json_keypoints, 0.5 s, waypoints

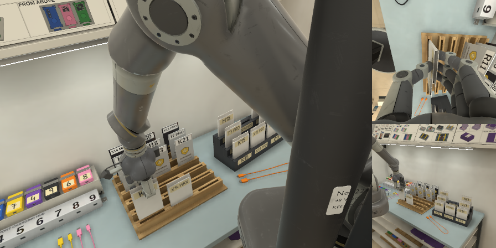R 331 432 184, 15 8 -99, 87 47 17, 1, tips 0 -13 176, 30 11 178, 0 11 178, -30 11 178. Camera -204 263 735, 85 2 -53, -5 -99 -11
{"arm": {"points": [313.3, 422.2, 302.1, 321.9, 427.4, 182.0, 340.2, 437.3, 185.6], "thumb": [0.0, -13.4, 175.6], "index": [30.3, 11.5, 177.6], "middle": [0.0, 11.0, 178.1], "ring": [-30.3, 10.8, 177.9]}}

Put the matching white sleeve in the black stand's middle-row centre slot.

{"arm": {"points": [323.7, 404.3, 408.7, 332.2, 408.8, 288.7, 349.5, 418.3, 291.9], "thumb": [0.0, 8.2, 164.5], "index": [30.3, 0.3, 173.1], "middle": [0.0, -1.3, 172.7], "ring": [-30.3, -0.6, 173.3]}}
